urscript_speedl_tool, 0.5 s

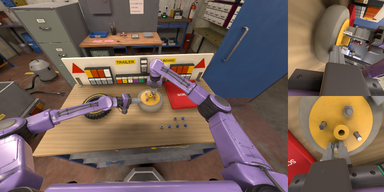R 69 495 482, 0 100 0, -98 0 20, 16. L -34 502 410, 85 36 39, 33 -93 15, 0. Base. Head -1 48. Camera 568, 0 74 67, 100 0 0

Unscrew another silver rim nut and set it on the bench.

speedl(in_tool([0.007, 0.013, -0.001, 0.00, 0.00, -1.81]), a=5) # right
rq_move(255) # right
speedl(in_tool([0.000, 0.000, 0.000, 0.00, 0.00, 0.00]), a=5) # left
rq_move(255) # left
set_base([0.000, 0.000, 0.000])
set_head([0.00, 0.00])
